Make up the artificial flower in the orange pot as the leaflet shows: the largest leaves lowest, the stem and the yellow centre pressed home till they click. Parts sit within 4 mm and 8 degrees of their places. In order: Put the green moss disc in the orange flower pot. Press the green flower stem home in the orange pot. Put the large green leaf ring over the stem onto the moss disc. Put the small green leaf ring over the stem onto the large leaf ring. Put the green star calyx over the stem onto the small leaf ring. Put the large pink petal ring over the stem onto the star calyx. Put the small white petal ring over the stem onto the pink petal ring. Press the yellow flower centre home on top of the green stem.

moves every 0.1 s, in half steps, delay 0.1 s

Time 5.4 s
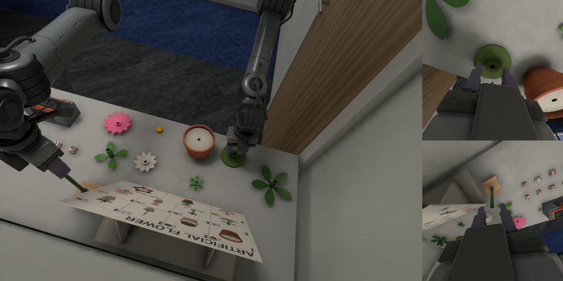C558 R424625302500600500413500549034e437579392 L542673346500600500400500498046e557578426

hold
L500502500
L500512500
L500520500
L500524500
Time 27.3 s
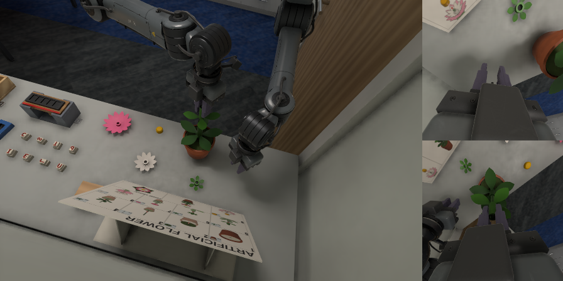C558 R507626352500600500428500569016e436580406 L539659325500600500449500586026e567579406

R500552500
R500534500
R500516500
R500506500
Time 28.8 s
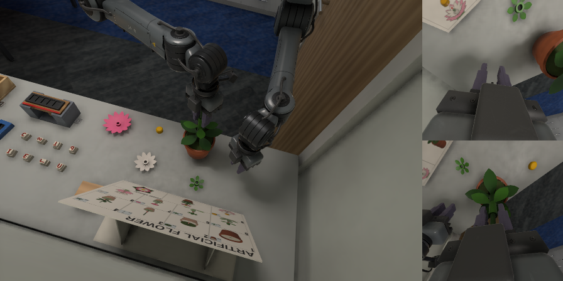C558 R507634352500600500428500569026e435580406 L539659325500600500449500586026e567579406

R500414500
R493414502 L491494498
R478434508e498498512 L476482491
R459464512e481498526 L454472483
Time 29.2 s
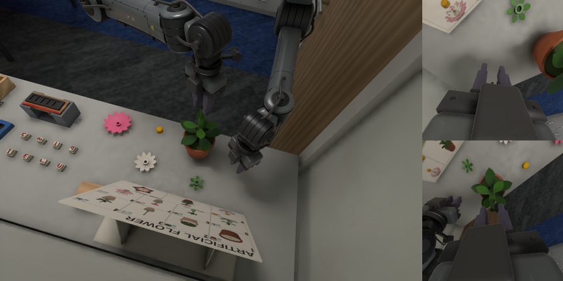C558 R506617352501600500428501569026e435580406 L538658325500600500449500586026e567579406

R440490515e461496535 L434464476
R424516520e445492548 L425472474
R415538523e436484561 L424492476
R413554526e436478567 L432520482
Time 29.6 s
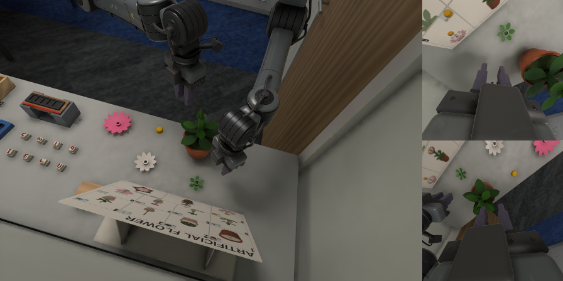C558 R492617356500600500428500569026e428578414 L524652320500600500449500586026e561579400

R414560525e444472568 L438544487
R415562523e455470567 L448566490
R415564523e469468568 L459580497
R417566525e483470567 L473576501
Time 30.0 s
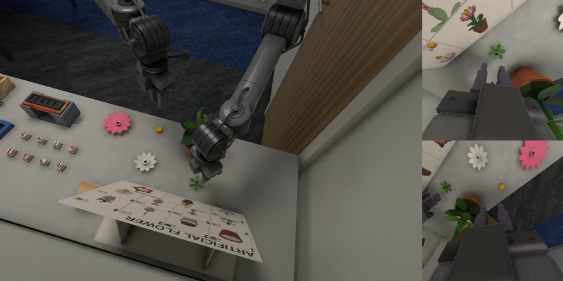C558 R473630362500600500428500569026e416573430 L511663317500600500449500586026e556576389

R420568524 L483560502
R420568521 L492538501
R418568523 L497514500
R420568524e519482537
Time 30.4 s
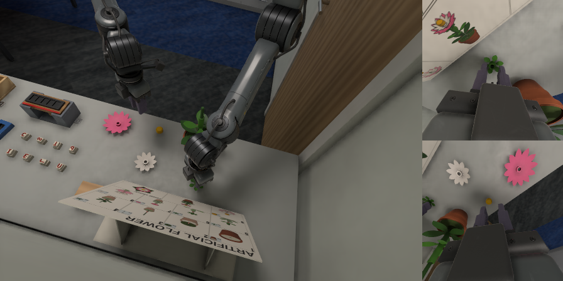C558 R454645367500600500428500569026e417567445 L507675318500600500449500586026e550573382

R421570523
R421572520 L498500499
R425574521
R438570518
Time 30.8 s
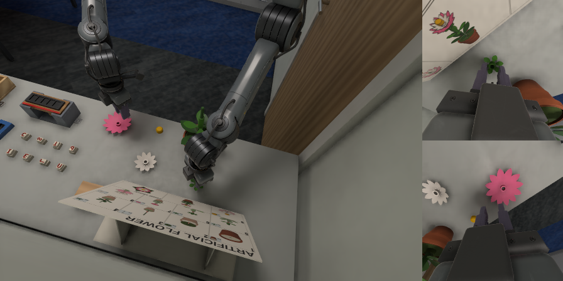C558 R437662372500600500428500569026e422564450 L507675318500600500449500586026e550573382

R457558511
R478538505
R492516501
hold
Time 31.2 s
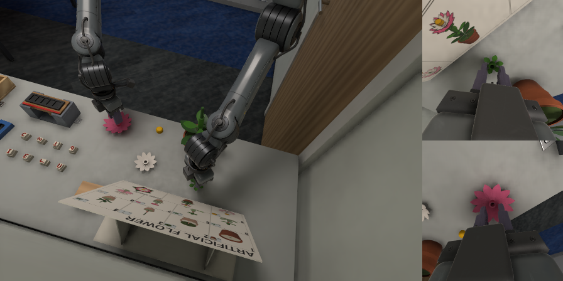C558 R429673375500600500428500569026e421566448 L507675318500600500449500586026e550573382

hold
hold
L500510500
L500518500
L500522500
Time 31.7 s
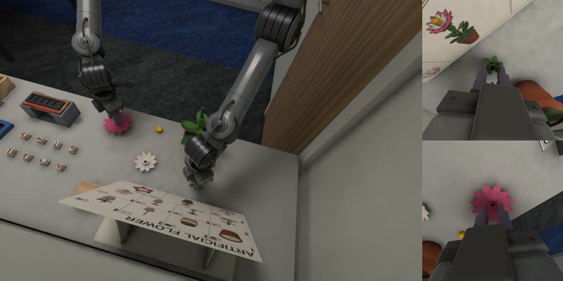C558 R429673375500600500428500569026e421566448 L507676318500600500449500586026e550573381

L501520498
L501512498
hold
hold
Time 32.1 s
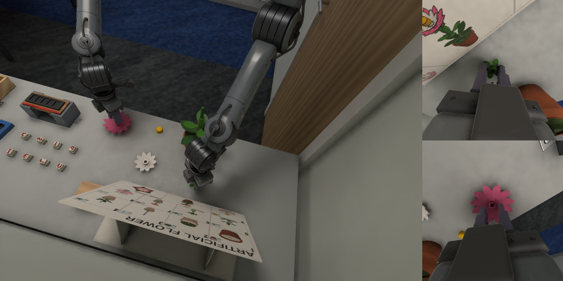C558 R429673375500600500428500569026e421566448 L507680317500600500449500586026e547571378

hold
L499500502500500500474
hold
L500500500
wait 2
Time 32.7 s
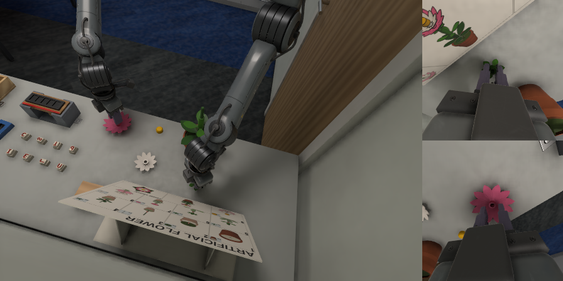C558 R429673375500600500428500569026e421566448 L507680318500600500449500586016e547571378

hold
L500498500
L500482500500494500500
L500464500500486500500
L502454501500476500500
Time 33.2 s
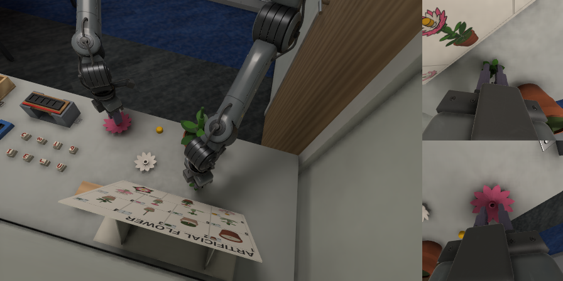C558 R429673374500600500428500569026e421566448 L507678317500600500447500585016e548572379

L502450501500468500500
L499448502500464500500
L500448503501464498500
L502448504501464498500
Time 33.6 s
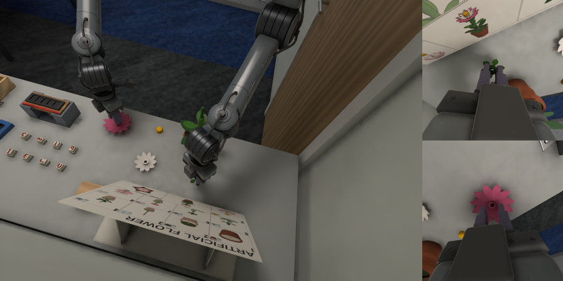C558 R429673375500600500428500569026e421566448 L507667318500600500430500571016e551575388

L500446503500464500500
L500448503500464500500
L500448503500464500500
L499448504500464500500
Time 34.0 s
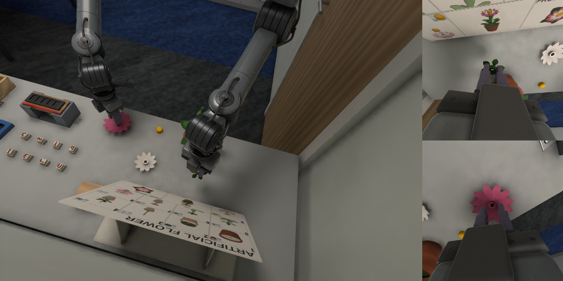C558 R429673375500600500428500569026e421566448 L507655318500600500413500549016e551577395

L499448507501464498500
L499450507501464498500
L499450507500464500500
L499448510500464500500
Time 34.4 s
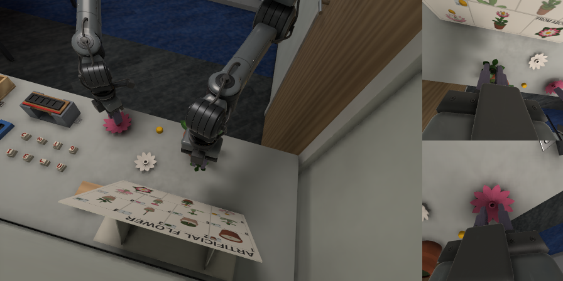C558 R429673375500600500428500569026e421566448 L507643320500600500403500523016e551578398

L500446513500468500500
L500440521500480500500
L500432534501492498500
L499430554
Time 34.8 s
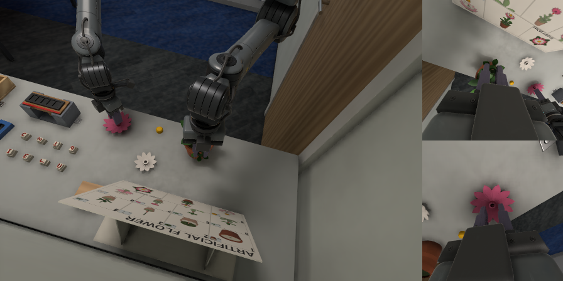C558 R429673374500600500428500569026e421566448 L507630323500600499400500500016e554578401

L498436574
L500454591502500501500
L500472597
L499486582
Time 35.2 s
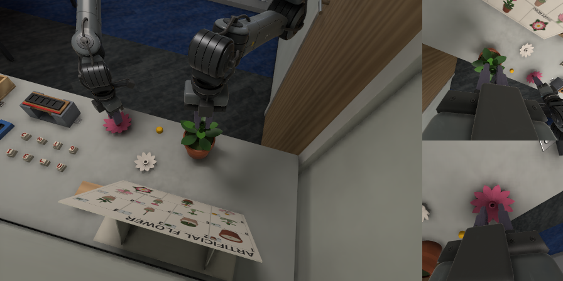C558 R429673375500600500428500569026e421566448 L507617338500600499400500499016e562579408

L500496560
L498500530
hold
L500500500
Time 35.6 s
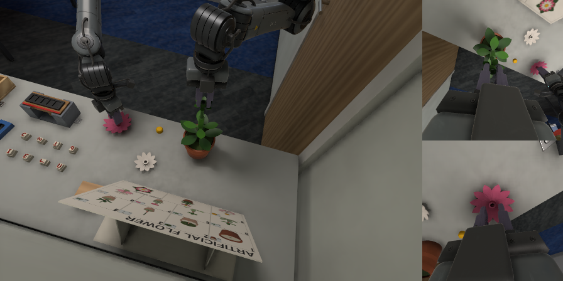C558 R429673375500600500428500569026e421566448 L507615352500600500400500499016e569579415

hold
hold
L500506497
L500512497
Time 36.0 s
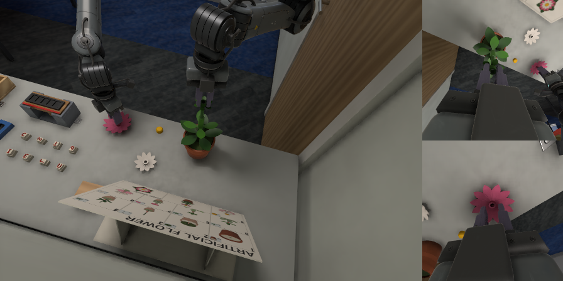C558 R429673375500600500428500569026e421566448 L507615352500600500400500499016e569579415

L501518498
L500522500
L500522500
L500522500
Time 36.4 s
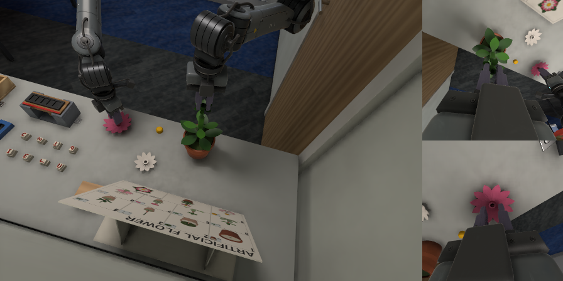C558 R429673375500600500428500569026e421566448 L507619352500600500400500499016e569579416

L500522500
R500502500 L500522500
R500514500 L500522500
R500526500 L500522500
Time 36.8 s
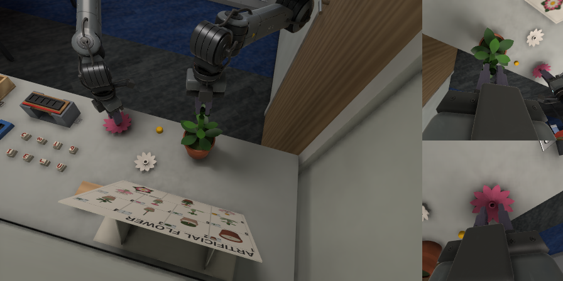C558 R429673375500600500428500569026e421566448 L507624352500600500400500499016e569579417

R501530498 L500522500
R501528498 L500520500
R500516500 L500512500
R500504500
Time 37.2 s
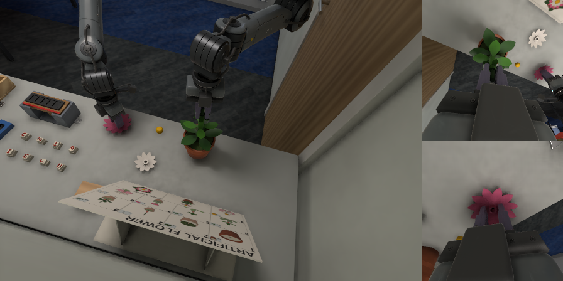C558 R429679374500600500428500569026e421568444 L507628352500600500400500499016e568579418

hold
R500502500
R500502500500500500474 L500502500500500500515
L500502500500500500510
hold
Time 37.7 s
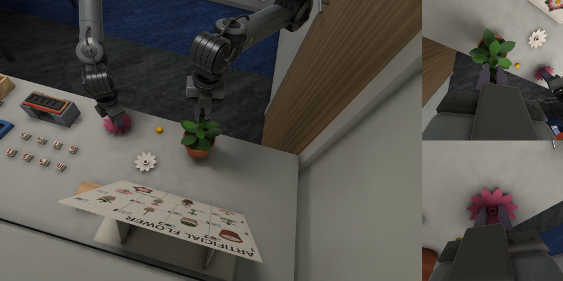C558 R429679374500600500428500569026e421568444 L507629352500600500400500499016e568579418

hold
hold
hold
R500498500 L500496500
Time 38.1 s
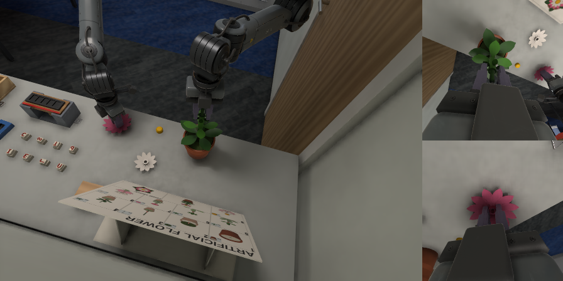C558 R429679374500600500428500569017e421568444 L507629352500600500400500499025e568579418

R503480500 L500480500
R508456499 L500460500
R521434494e501484527 L504448498500496500500
R536418488e503484528 L511450499500494500500
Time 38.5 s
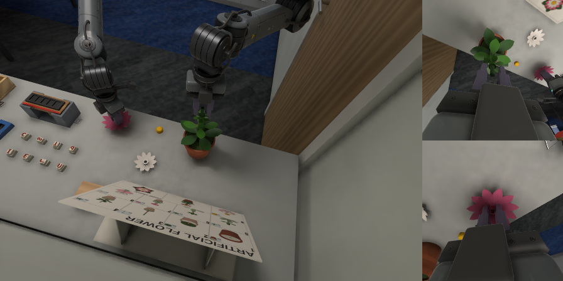C558 R430673374500600500428500570017e421566447 L507623352500600500400500498026e569579417

R546412486500500500500 L529470496500494500500
R553412487 L551494495501492498500
R556414486 L569518495501490498500
R554416485 L582536493500488500500
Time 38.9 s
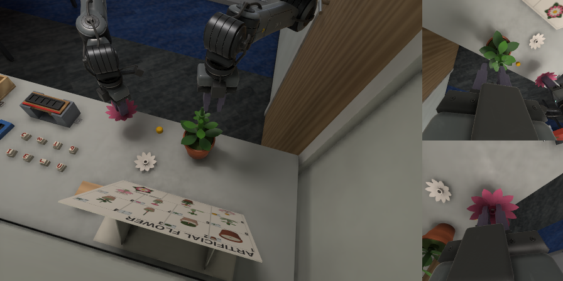C558 R440653371500600500428500570017e423563452 L516618351500600500400500492026e572579418

R557418485 L586544494500486500500
R561420483 L589546493498486499500
R566426480 L587546492498486499500
R572432479 L586548491500486500500
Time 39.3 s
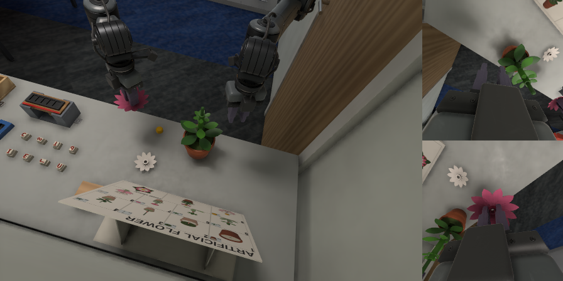C558 R453635367500600500428500570017e419563450 L535628349500600500402500482026e573577429

R578440479 L583554491500486500500
R583446475e515536435 L576558493498488499500
R589454475e534538432 L555552496
R593462476e546536429 L531542497
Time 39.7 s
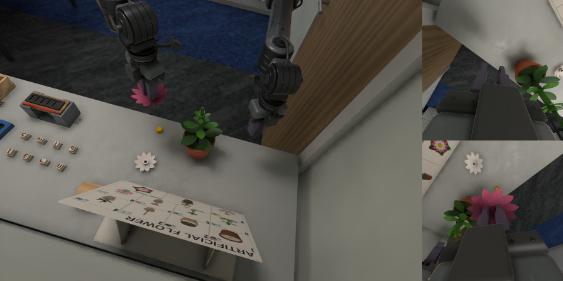C558 R471622362500600500428500570017e416570437 L552640348500600500404500473026e565576436

R594470474 L511524499
R596476473
R596484473
R593490473
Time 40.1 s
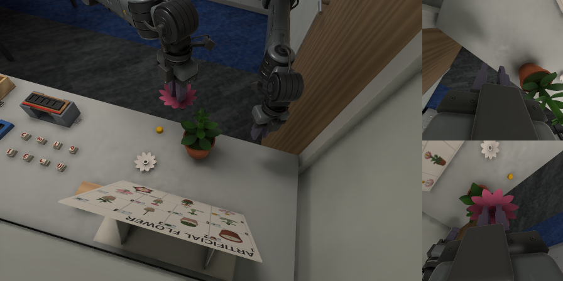C558 R492616356500600500428500570017e427577420 L555644347500600500404500473026e562576436

R576494480
R554496485
R528500492
hold
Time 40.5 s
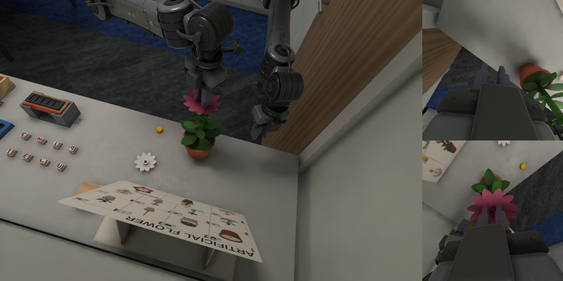C558 R507614352500600500428500569017e438579408 L555644347500600500404500473026e562576436

hold
hold
R500504500
R500512500
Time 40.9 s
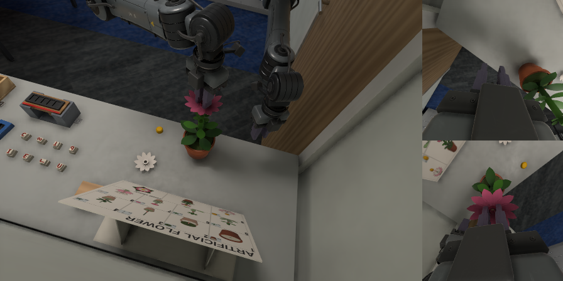C558 R507615352500600500428500570017e439579408 L555644347500600500404500473026e562576436

R498518499
R498520499
R500520500
R500520500
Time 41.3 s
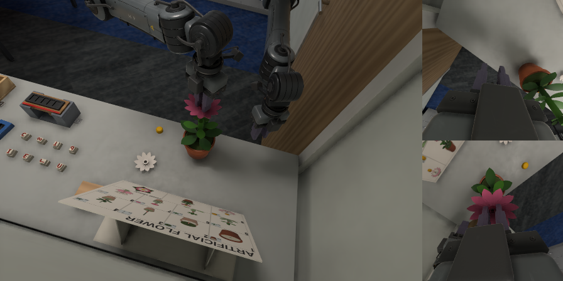C558 R507619352500600500428500570017e438579408 L555644347500600500404500473026e562576436

R500520500
R500520500
R500520500
R500520500
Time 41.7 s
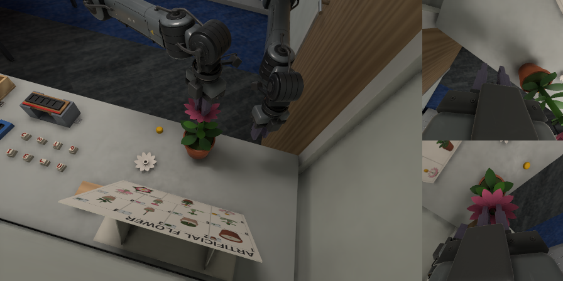C558 R507623352500600500428500570017e437579408 L555644347500600500404500473026e562576436

hold
R500502500
R500500500
hold
R500500500500500500515
R500500500500500500509
hold
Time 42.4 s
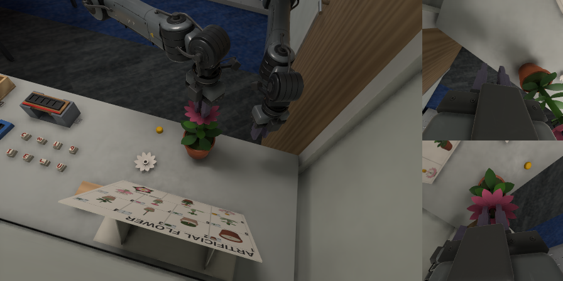C558 R507625352500600500428500570017e437579408 L555644347500600500404500473026e562576436

hold
R500496500
R500480500
R498460499
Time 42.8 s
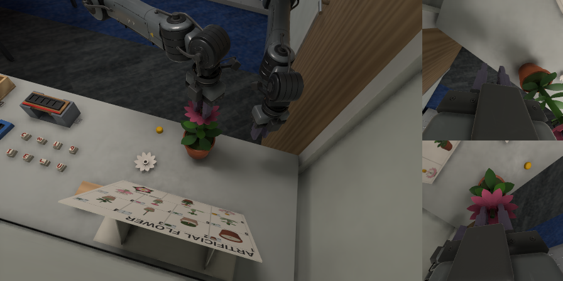C558 R507625352500600500428500570026e437579408 L555644347500600500404500473026e562576436

R485454496
R469456490
R444470479e495498525
R421486470
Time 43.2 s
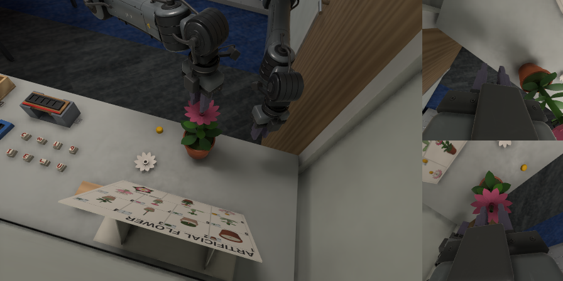C558 R504615351500600500428500570026e437579409 L555644347500600500404500473026e562576436

R410508467
R413528467
R421550470
R431568474
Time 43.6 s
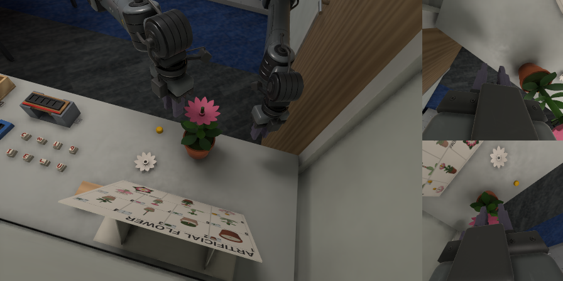C558 R485617344500600500428500569026e434579416 L555644347500600500404500473026e562576436

R440580478
R447586479
R454592483
R460594485
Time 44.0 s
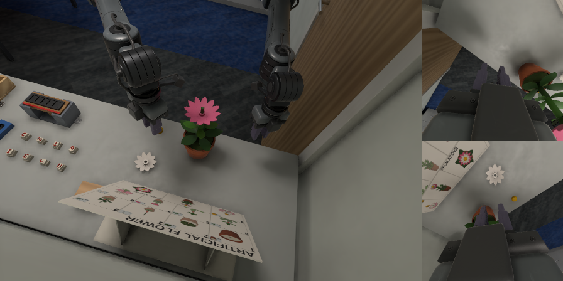C558 R471634339500600500428500569026e432578420 L555644347500600500404500473026e562576436

R466596487
R471596488
R479598491
R485594493e491504467
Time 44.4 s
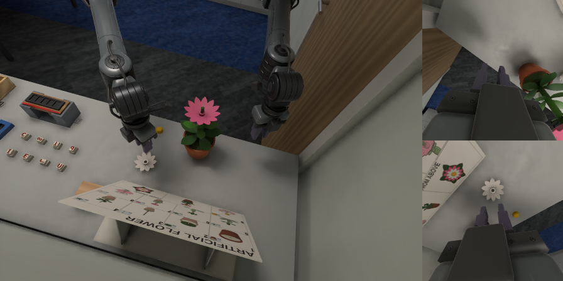C558 R463655336500600501428500569026e430578417 L555644347500600500404500473026e562576436

R491578498e493504468
R496554499
R500528500
hold
